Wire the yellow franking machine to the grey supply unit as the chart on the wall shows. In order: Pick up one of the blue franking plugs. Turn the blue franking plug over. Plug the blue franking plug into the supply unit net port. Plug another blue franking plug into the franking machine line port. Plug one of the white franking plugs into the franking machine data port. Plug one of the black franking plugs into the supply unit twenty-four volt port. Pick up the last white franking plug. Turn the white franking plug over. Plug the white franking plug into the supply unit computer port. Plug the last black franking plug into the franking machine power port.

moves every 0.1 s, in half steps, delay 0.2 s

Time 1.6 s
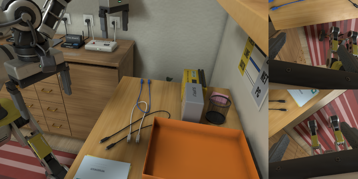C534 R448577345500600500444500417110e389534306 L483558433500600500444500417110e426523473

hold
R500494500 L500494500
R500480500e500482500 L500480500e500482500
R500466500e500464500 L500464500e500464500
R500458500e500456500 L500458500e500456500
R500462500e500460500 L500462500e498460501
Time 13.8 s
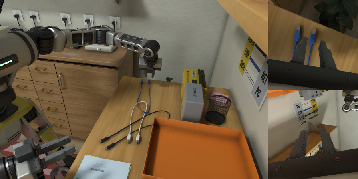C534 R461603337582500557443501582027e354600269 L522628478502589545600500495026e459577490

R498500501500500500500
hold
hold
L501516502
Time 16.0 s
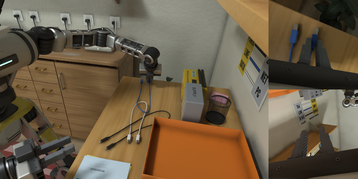C534 R461603337582500557443500582025e353600270 L522635479502589545600500495011e459580490

L498446473500542500500
L499466464500556500500
L500482459501562502500
L497490458501564502500
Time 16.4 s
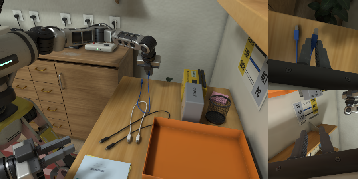C534 R461603337582500557443500582025e354600270 L522622474513589543596500472011e457576492

L497494456500564500500
L496494454500564500500
L496494454498564501500
L496494454498564501500
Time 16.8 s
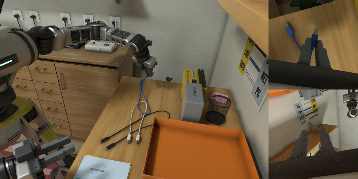C534 R461603337582500557443500582025e354600270 L522620465532589533571500430011e453574496

L495494453500564500500
L492494452500566500500
L492494452498566501500
L490494454498564501500
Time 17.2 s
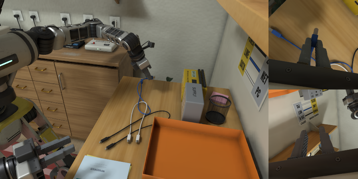C534 R461603337582500557443500582025e354600270 L520619454543589514529501404011e448572500

L490494454500564500500
L490492454500566500500
L489492452500566500500
R503500503 L489494452500564500500
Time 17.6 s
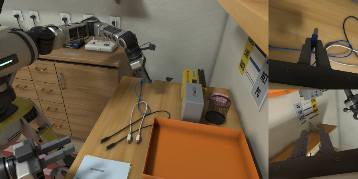C534 R461603337582500557443500582025e354600270 L518617444544589491480501402011e445570502

R514504520500496500500 L488494453500564500500
R529508541500490500500 L486494455500566500500e513500494
R546512566502482499500 L486494455500566500500e518500490
R557516585502476499500 L486494455500564500500
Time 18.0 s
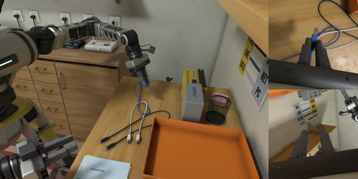C534 R463604340581500559441500581025e356601270 L515616434535589472436500423011e446570501

R562518597502474499500e616530534 L484494456500564500500
R565518602502474499500e612536551 L484494459500566500500
R567518603502472499500e607534565 L484494459500566500500
R568518602500472500500e603530576 L484494459500564500500
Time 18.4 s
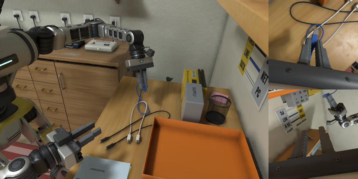C534 R476607359569498572428500569025e378606274 L512614424517589458407500463011e451571498

R565520602500474500500e595526587 L483494460500564500500
R564518600502476499500e589518595 L484494461500564500500
R559512594502482499500 L485494466500556500500
R550506583500488500500 L487496472500548500500
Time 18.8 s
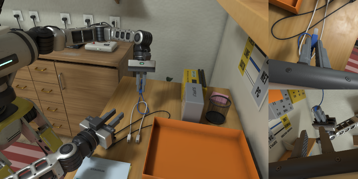C534 R491611382553497585415500553025e400614291 L508613415495589455401500512011e459574491

R536502563 L492496481500536500500
R526498544500500500500 L494498487500522500500
R512500521 L496498493500510500500
L499500498
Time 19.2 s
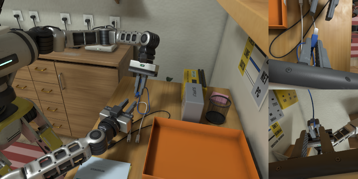C534 R500612399546496589411500546025e415614308 L506612409480589459410500543011e466576482

hold
R500500500 L500500500500500500500
L500500500
hold
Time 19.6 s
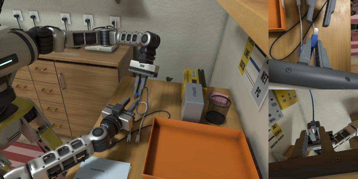C534 R501612400546496589411500546025e416614311 L506612409479589460411500545011e467576481

hold
R506498511498498501500
R512498524497498503500
R516500529497498503500
R513500525
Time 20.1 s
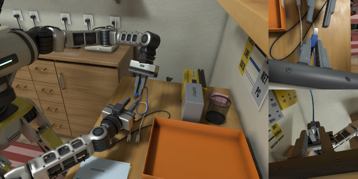C534 R502612401546496589411500546025e417614312 L506612409479589460411500545011e467576481

R507500515
hold
R500500500
R500500500500500500475
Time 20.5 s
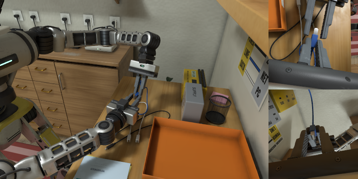C534 R504612406545498589411500545025e420612316 L506612409479589460411500545011e467576481

hold
hold
hold
L500500500500500500515
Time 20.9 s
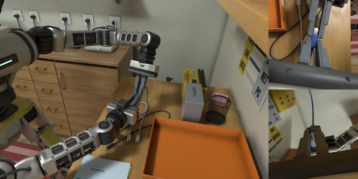C534 R504612406545498589411500545011e420612317 L506612409479589460411500545011e467576481

hold
hold
hold
R500500500493500485500
R500500500475502451500
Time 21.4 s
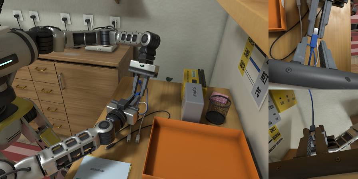C534 R504612406545498589411500545011e420612317 L506612409479589460411500545026e467576481

R500500500461502421500 L500502500502500499500
R500500500454502409500e492514512
R500500500454502409500 L500502500
R500500500455502407500 L500502500
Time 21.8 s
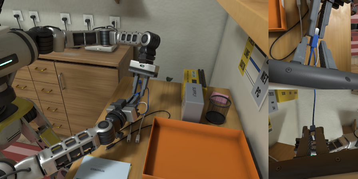C534 R504612406545498589417537543011e419614318 L506612409480589460411500545026e467576481

R500500500455502407500 L500504500502500499500
R500500500454502409500e495510512
R500500500459502422500 L500502500
R500500500480502457500
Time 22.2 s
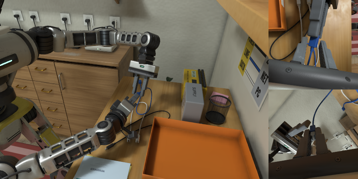C534 R504612406545498589465592520011e417618322 L506613409480590461411500545026e467576481

R500500500495500488500
R500500500
L500500500500500500474
R500500500500500500500
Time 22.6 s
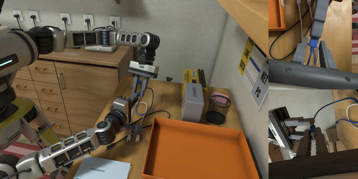C534 R504612406545498589501600502011e416619324 L506613409480590461411500545026e467577481

hold
hold
R500500500500500500515
hold
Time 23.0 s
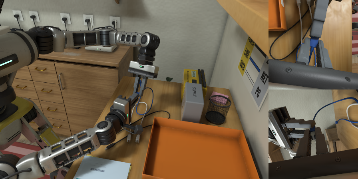C534 R504612406545498589501600502011e416619324 L506613409480590461411500546015e467577481

R500500500500502500500
hold
hold
hold
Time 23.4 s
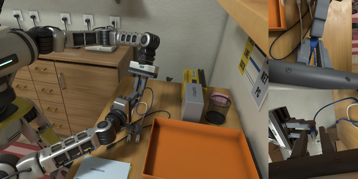C534 R504612406545498589501600502026e416619324 L506613409480590461411500545015e467577481

R491500479
R477500457 L500500500500498500500
R467500434500502500500 L504502499500488500500
R458498421500504500500e453512424 L511504501500478500500
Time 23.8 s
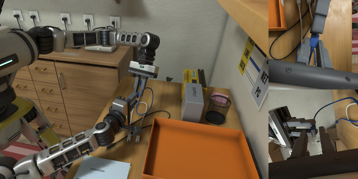C534 R503612403545498589501600502026e415619322 L506613409480590461411500545015e467577481

R453496417500510500500e443508415 L518506503500464500500
R453490424500516500500 L524508504500452500500
R461490444500514500500 L529510504500444500500
R474494462500508500500 L534510506499440498500e484490521
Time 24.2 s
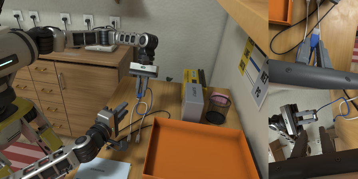C534 R493611386551498586500600502026e405622306 L509614409489590458403500525015e465577483

R489496480500504500500 L535510508499436498500
R498498494 L533510509499436498500
R500500500 L532512510500436500500
L532512510500436500500
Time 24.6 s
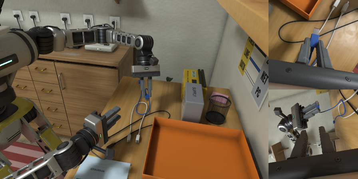C534 R489610379556499583500600501026e397621296 L516616411510590457402501479015e462575487

L532510510498436501500
L532510510497434500500
L533512512499434498500
L534514510500436500500
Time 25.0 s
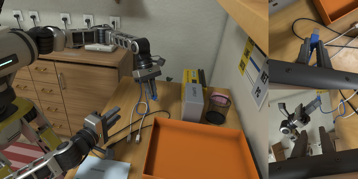C534 R489610379556498583501600501026e397621296 L523619413529590466424500436015e462576487

L537520511500438500500
L539524509500442500500
L545532504500456500500
L547540498500474500500
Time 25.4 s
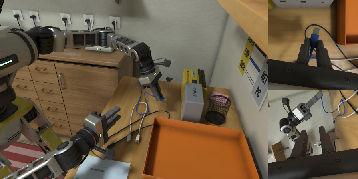C534 R489610379556498583500600502026e397621297 L531623415542589483462500408015e465578483

L542540494499488498500
L532530495e510504481
L516516497e507500489
hold
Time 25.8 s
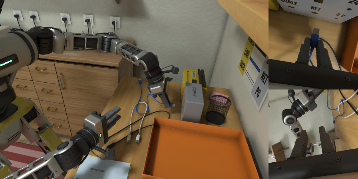C534 R489610379556499583500600501026e397621296 L540631415544589491479500402015e469582476

L500500500
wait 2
L504500502
L510498502
L513498503500500497500
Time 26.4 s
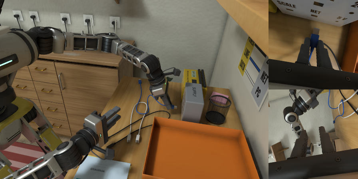C534 R489610379556498583501600501026e397621296 L542632414544589490479500402015e470582474

L513500503
L510500502
L510498502499500498500
L513498503
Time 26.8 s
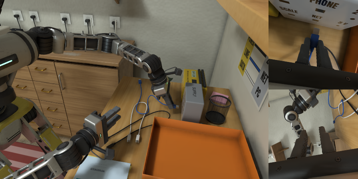C534 R489610379556498583501600501026e397621297 L544632415545589491479500402015e470582474

L513500503
L510500500
L510500500502500499500
L512500498
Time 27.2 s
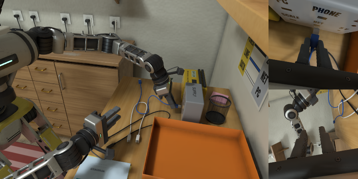C534 R489610379556498583501600501026e397621297 L546632416546588490479500402015e471582473

L512500498
L513498497
L513498497
L515498496
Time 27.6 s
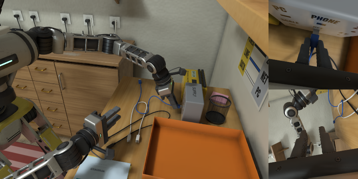C534 R489610379556498583501600501026e397621297 L549632415546588491479501402015e472582471

L515498496
L519500495
L522500495
hold
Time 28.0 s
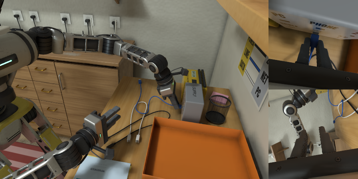C534 R488610379556498583501600501026e397621297 L550632415545589491479501402015e473582469

hold
hold
hold
L507500499
L502500499499500496511
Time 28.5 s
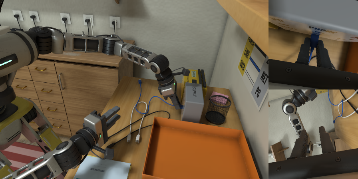C534 R488610379556498583501600501026e397621297 L551632415545589491479501402015e473582468

L500500500497500497500
hold
hold
hold
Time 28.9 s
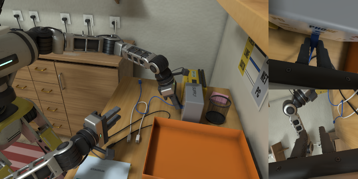C534 R489610379556498583500600502026e397621296 L551632415546588490479500402015e473582469

hold
hold
hold
hold
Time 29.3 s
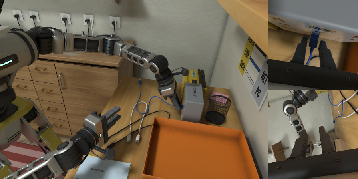C534 R489610379556498583501600501026e397621296 L551632415546588490479500402026e473582469

L488478502
L475456505
L461436509
L447428515500496500500
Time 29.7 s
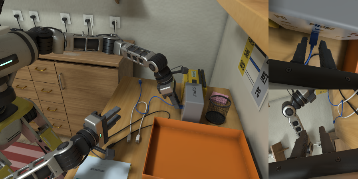C534 R489610379556498583500600501026e397621297 L549628415546588490479500402026e472582470

L440438537500478500500e477472545
L442458558501458502500e474474544
L453482572500444503500
R500500500 L464500579498436501500
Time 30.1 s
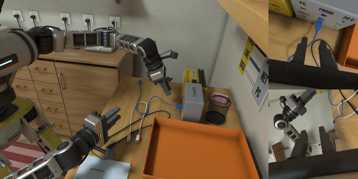C534 R489610379556498583501600502026e397621297 L538615421548588496490500401026e468577479

L467508579498432501500
L467506579498432501500
L465506578500434503500
L465506578501434502500
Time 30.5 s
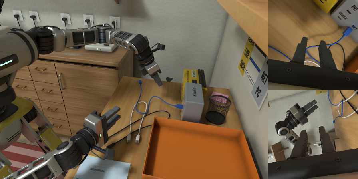C534 R489610379556498583501600501026e397621296 L529614438544588517537499407026e463575486

L464506576500434500500
L464506576498434501500
L463506575498434501500
L463508572501434502500
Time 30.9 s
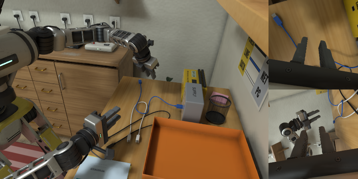C534 R489610379556498583501600501026e397621296 L522615455530589535577499437026e460574490

L463508572501434502500
L463510569498436501500
L469528557498448501500
L479548541500464500500e486498511
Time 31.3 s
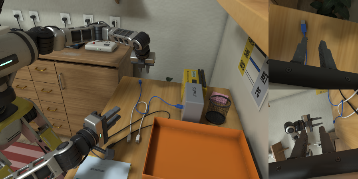C534 R489610379556498583501600501026e397621296 L514617471509589545598500482026e456574494

L488554520500480500500e494500505
L498544507
L500524500
hold
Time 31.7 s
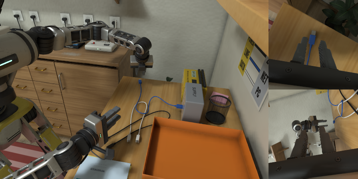C534 R489610379556498583500600502026e397621297 L509627479497589545600500506026e453574496

hold
hold
L501516502
L501530502500498500500
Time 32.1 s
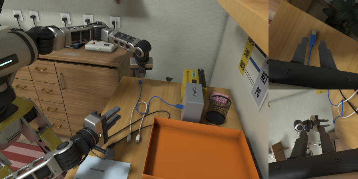C534 R489610379556498583501600501026e397621296 L509629478498589545600500506026e453574496

L501536502
L503534500500498500500
L501530502
L500522500
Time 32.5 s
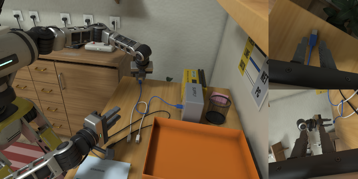C534 R489610379556498583500600501026e397621296 L510635479497589545600500507026e453576496

L500512500
hold
L500500500
L499500498500500500474
